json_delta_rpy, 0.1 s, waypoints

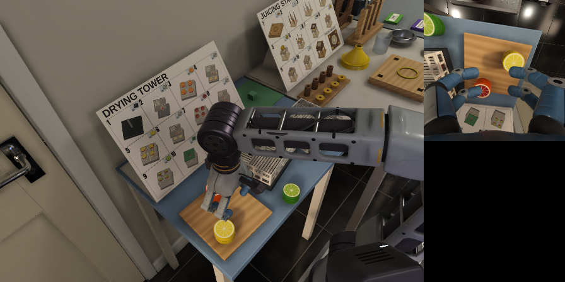R 588 124 899, 1 -1 -100, -16 99 -2, 46, tips 18 -31 131, 18 31 131, -18 31 130, -18 -31 131. Camera 301 393 1538, 52 -44 -73, -71 -70 -9

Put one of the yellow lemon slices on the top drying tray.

{"arm": {"position": {"x": -17.8, "y": 42.8, "z": -28.1}, "rotation": {"roll": 1.0, "pitch": 0.5, "yaw": 0.0}, "thumb": {"thumb_x": 0.0, "thumb_y": -0.1, "thumb_z": 0.0}, "index": {"index_x": 0.0, "index_y": -1.6, "index_z": -0.1}, "middle": {"middle_x": 0.0, "middle_y": 0.1, "middle_z": 0.0}, "ring": {"ring_x": 0.0, "ring_y": 0.9, "ring_z": 0.0}}}
